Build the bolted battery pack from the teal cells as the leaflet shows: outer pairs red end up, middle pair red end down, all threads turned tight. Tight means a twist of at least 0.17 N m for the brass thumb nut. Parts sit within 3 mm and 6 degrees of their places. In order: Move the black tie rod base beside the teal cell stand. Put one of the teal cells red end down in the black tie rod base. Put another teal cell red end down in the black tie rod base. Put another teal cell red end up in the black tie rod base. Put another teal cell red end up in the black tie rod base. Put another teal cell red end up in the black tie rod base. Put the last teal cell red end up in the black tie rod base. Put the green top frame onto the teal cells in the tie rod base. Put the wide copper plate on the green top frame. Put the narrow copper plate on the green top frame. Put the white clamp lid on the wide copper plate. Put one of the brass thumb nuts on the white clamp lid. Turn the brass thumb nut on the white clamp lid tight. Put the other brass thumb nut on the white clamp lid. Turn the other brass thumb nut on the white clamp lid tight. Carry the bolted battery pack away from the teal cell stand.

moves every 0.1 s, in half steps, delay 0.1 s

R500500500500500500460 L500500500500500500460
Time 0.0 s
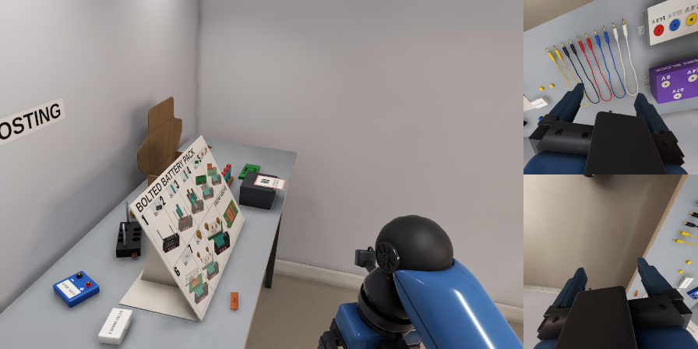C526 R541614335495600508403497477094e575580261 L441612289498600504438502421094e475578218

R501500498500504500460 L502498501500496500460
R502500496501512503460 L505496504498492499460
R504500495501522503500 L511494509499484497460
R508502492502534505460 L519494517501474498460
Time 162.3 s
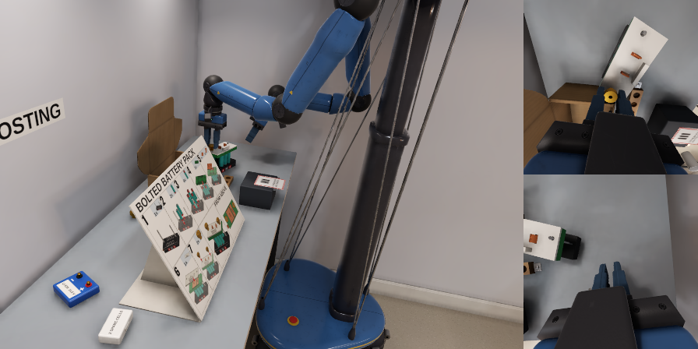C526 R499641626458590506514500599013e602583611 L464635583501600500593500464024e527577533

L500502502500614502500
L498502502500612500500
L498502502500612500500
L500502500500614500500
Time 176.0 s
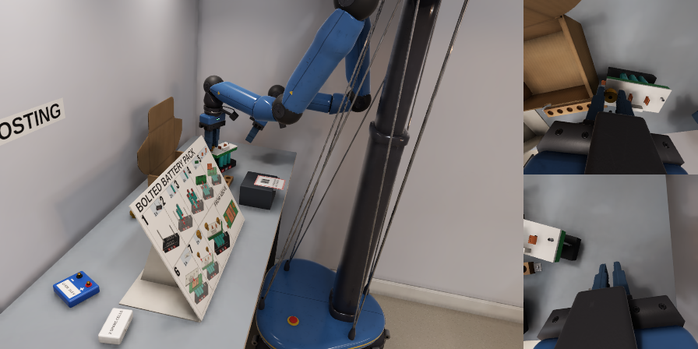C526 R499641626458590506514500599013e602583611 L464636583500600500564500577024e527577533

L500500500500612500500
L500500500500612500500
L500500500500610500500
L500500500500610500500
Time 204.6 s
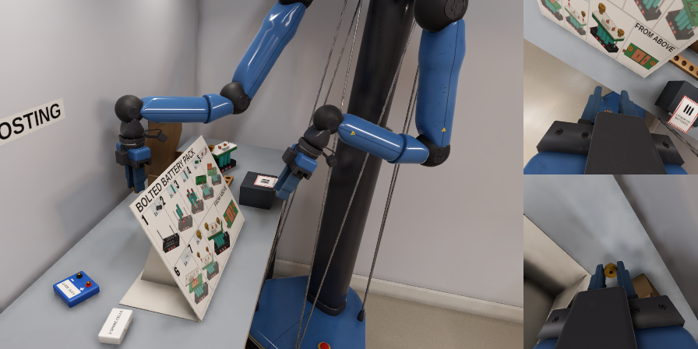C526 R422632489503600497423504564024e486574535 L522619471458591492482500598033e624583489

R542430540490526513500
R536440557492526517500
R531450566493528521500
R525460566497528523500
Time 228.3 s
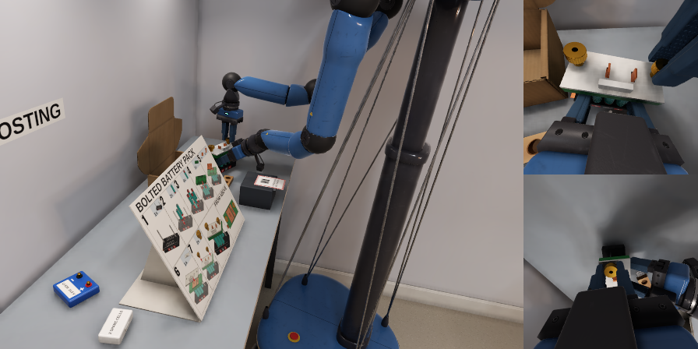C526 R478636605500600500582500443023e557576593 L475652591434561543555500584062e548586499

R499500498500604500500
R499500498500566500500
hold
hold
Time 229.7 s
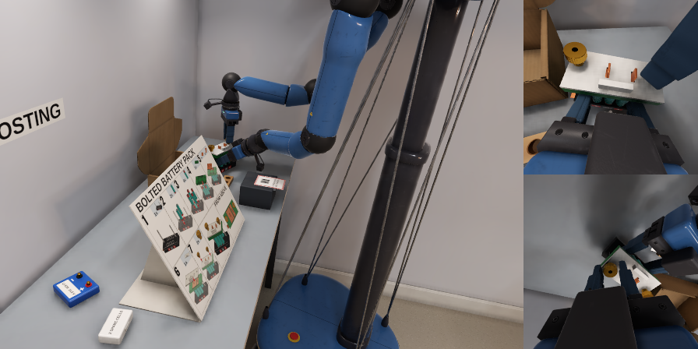C526 R478636605500600500539500408031e557576593 L475652591434561544555500584062e548586499

R500500500500390500500
R500500500500388500500
R500498500500388500500
R500498500500388500500
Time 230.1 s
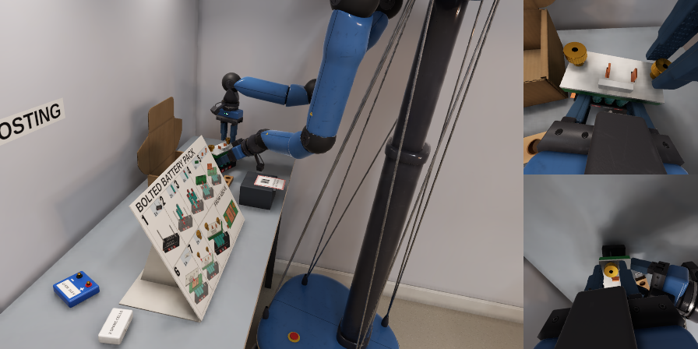C526 R478636605500600500590500457031e557576593 L475652591434561544555500584062e548586499

R500500500500388500500
R500500500500388500500
R500500500500388500500
R500500500500390500500
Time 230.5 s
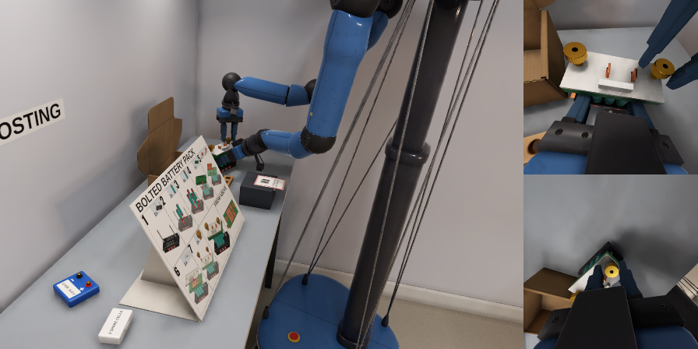C526 R478636605500600500588500548031e557576593 L475652591434561544555500584062e548586499

R500500500500388500500
R500500500500388500500
R500500500500390500500
R502500499500390500500
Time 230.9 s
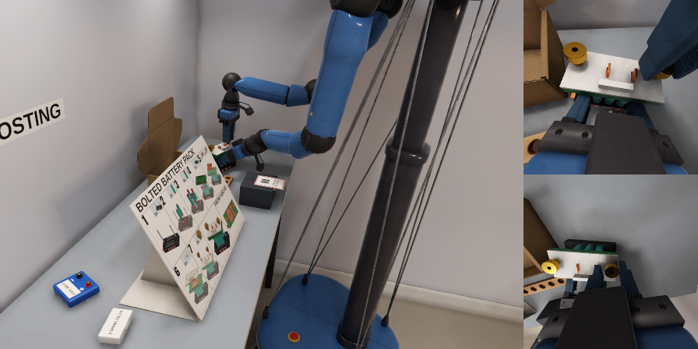C526 R478636605499600500522500598031e557576593 L475652591434561544555500584062e548586499

R502498499500388500500
R500498500500388500500
R500500500500388500500
R500500500500388500500
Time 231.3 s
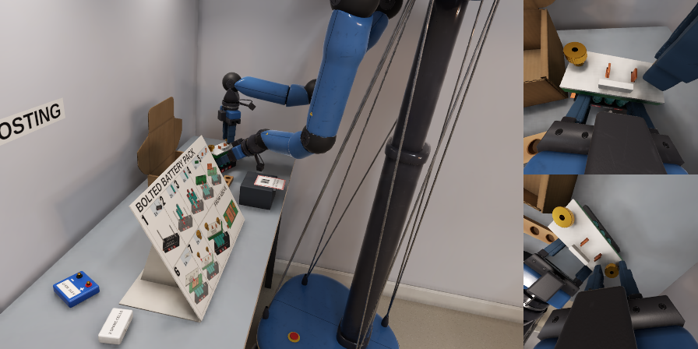C526 R478636605499600500442500581031e558576593 L475652591434561544555500584062e548586499

R500500500500388500500
R500500500500390500500
R500500500500390500500
R500498500500388500500
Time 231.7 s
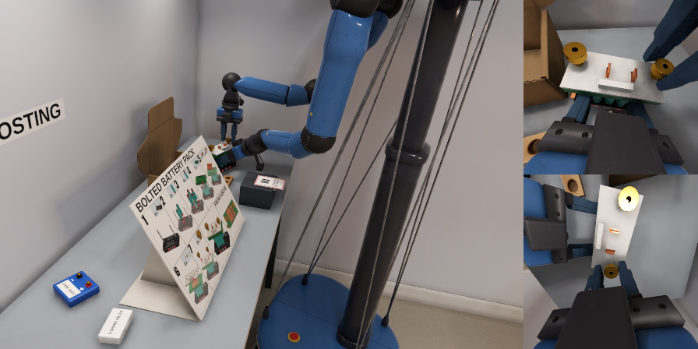C526 R478636605500600499401500510031e557576593 L475652591434561544555500584062e548586499

R500498500501388502500
R500500500501390502500
R500500500500388500500
R500500500500414500500
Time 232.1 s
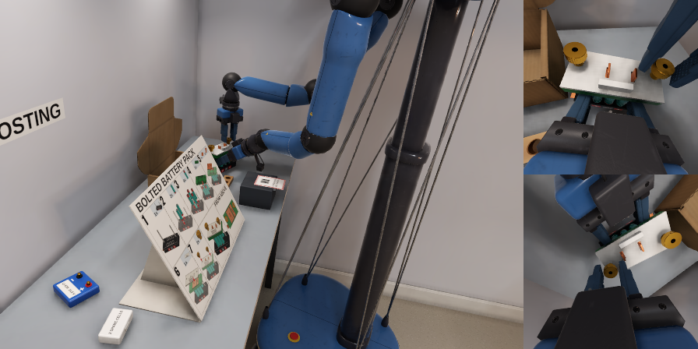C526 R478636605500600500426500432031e557576593 L475652591434561544555500584062e548586499

R500500500500458500500
hold
hold
R500500500500502500490
hold
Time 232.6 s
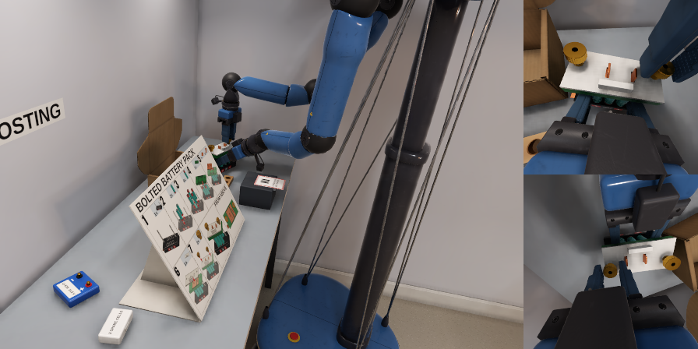C526 R478636605500600500449500414031e557576593 L475652591434561544555500584062e548586499

R500500500500500500500
hold
R499498498500508500500
R499498498500546500500
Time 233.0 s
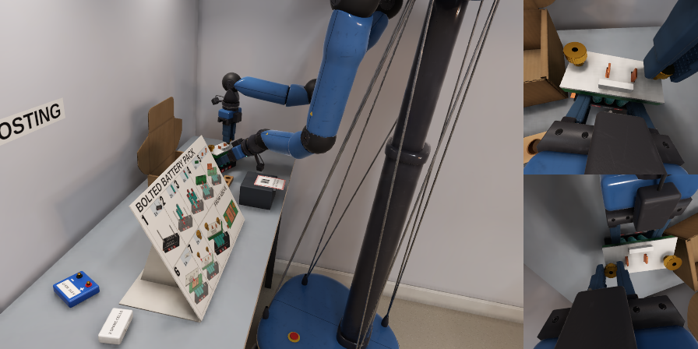C526 R478636605500600500448500414023e557576593 L475652591434561543555500584062e548586499

R499500498500588500500
R499500498500608500500
R499500498500612500500
R499500498500614500500
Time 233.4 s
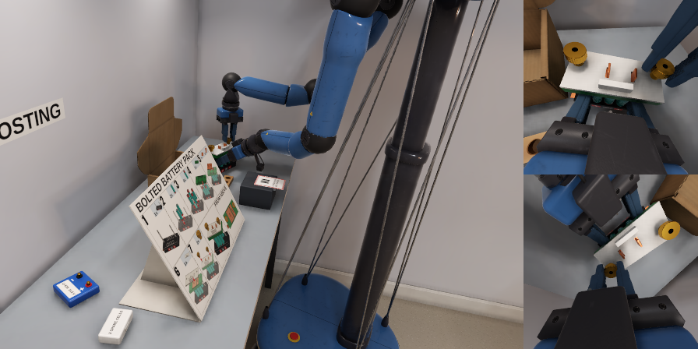C526 R478636605500600500407500463023e557576593 L475652591434561544555500584062e548586499

R499500498500614500500
R499500498500612500500
R499500498500612500500
R499500498500614500500
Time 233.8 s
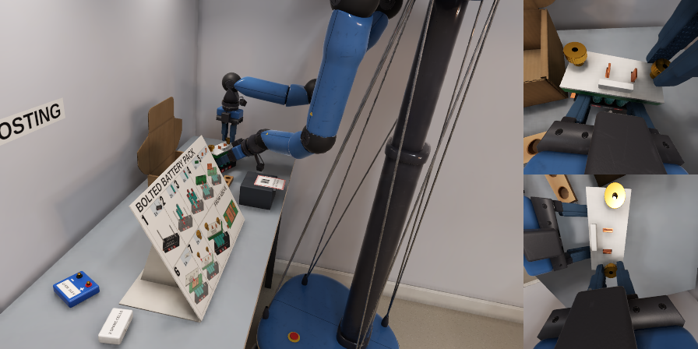C526 R478636605500600500411500545023e557576593 L475652591434561544555500584062e548586499

R499500498500614500500
R499500498500612500500
R499500498500612500500
R499500498500614500500
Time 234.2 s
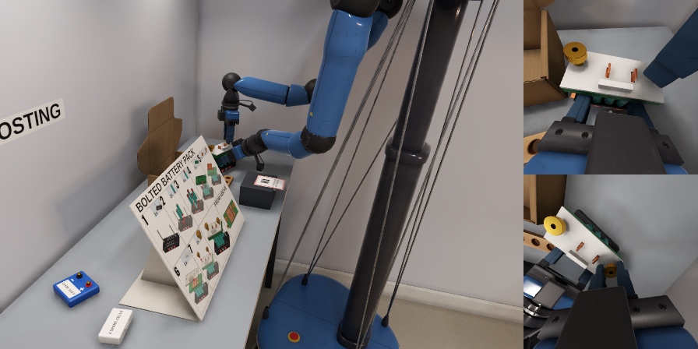C526 R478636605500600500474500597023e557576593 L475652591434561544555500584062e548586499

R499500498500614500500
R499500498500612500500
R499500498500612500500
R499500498500612500500
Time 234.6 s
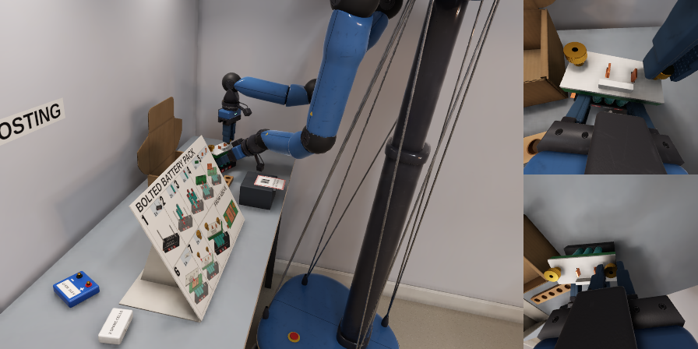C526 R478636605500600500555500583023e557576593 L475652591434561544555500584062e548586499

R499500498500614500500
R499500498500614500500
R499500498500612500500
R499500498500612500500
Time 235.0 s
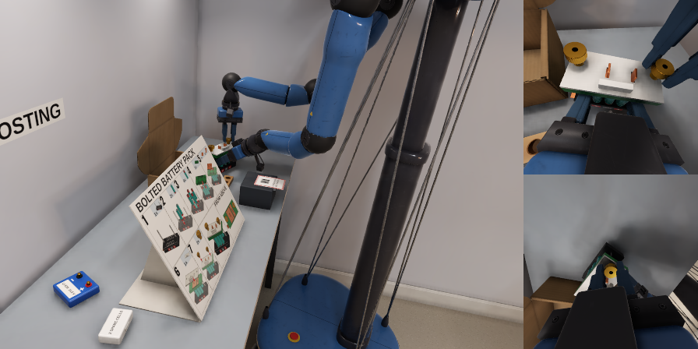C526 R478636605500600500599500513023e557576593 L475652591434561544555500584062e548586499

R499500498500612500500
R499500498500614500500
R499500498500614500500
R499500498500612500500
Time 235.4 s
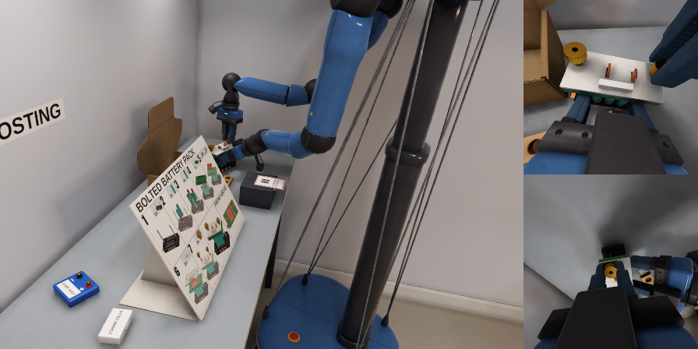C526 R478636605500600500576500435023e557576593 L475652591434561544555500584062e548586499

R499500498500604500500
R499500498500566500500
R499500498500526500500
hold
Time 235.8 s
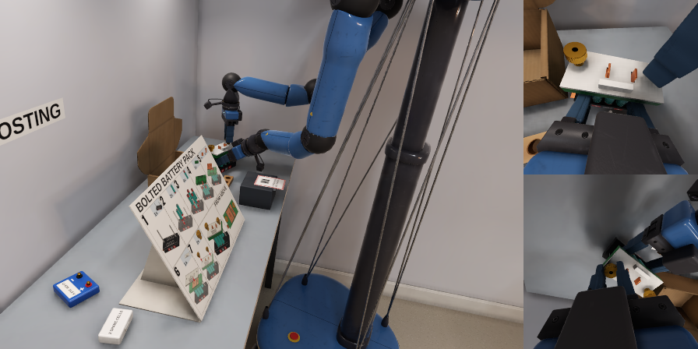C526 R478636605500600500526500403023e557576593 L475652591434561544555500584062e548586499

hold
R499500498500500500508
hold
hold
hold
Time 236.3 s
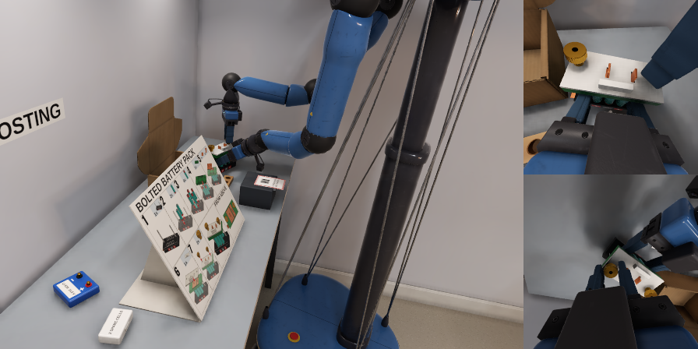C526 R478636605500600500524500403031e557576593 L475652591434561544555500584062e548586499

R500500500500492500500
R500500500501452502500
R500498500501412502500
R500498500500394500500
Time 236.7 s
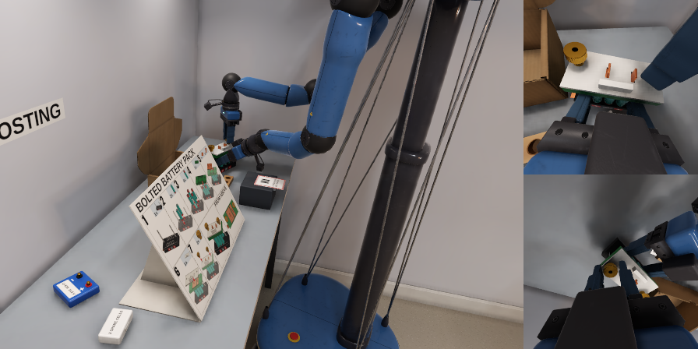C526 R478636605500600500548500412031e557576593 L475652591434561544555500584062e548586499

R500500500499388498500
R500500500500388500500
R500500500500390500500
R500500500500388500500
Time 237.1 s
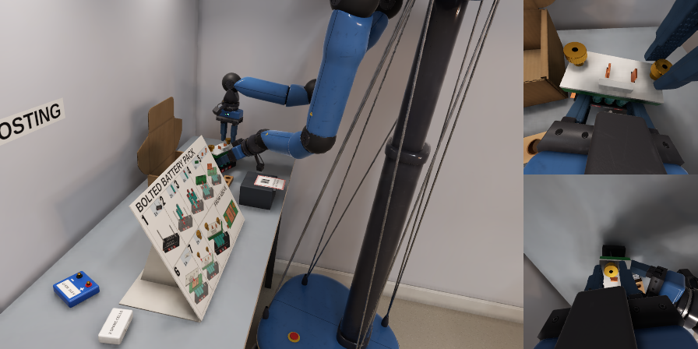C526 R478636605500600500597500476031e557576593 L475652591434561544555500584062e548586499

R500500500500388500500
R500500500500388500500
R500500500500388500500
R500500500500388500500
